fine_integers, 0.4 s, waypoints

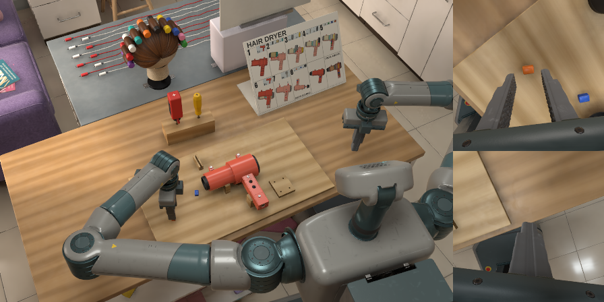R 461 -242 179, 0 0 -100, -34 -94 0, 0. L 461 395 72, 0 0 -100, 95 -30 0, 40. Base. Camera -367 462 1502, 57 -17 -80, -29 -96 0
46120,-24164,17893,-30920,5482,66,0,46123,39507,7177,25324,18567,-3,3997,0,0,0

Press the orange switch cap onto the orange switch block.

46111,-24172,17891,-30912,5481,71,0,46128,39550,2666,25621,18255,53,3997,16,5,2
